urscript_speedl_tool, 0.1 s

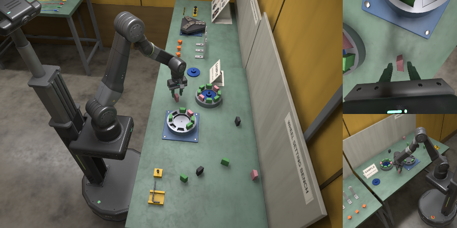R 35 1034 1009, 0 100 0, -93 0 -36, 40. Base. Camera 1949, 0 77 64, 100 0 0

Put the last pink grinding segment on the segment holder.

speedl(in_tool([0.002, -0.002, 0.045, 0.00, 0.00, 0.00]), a=5)
rq_move(162)
set_base([0.000, 0.000, 0.00])
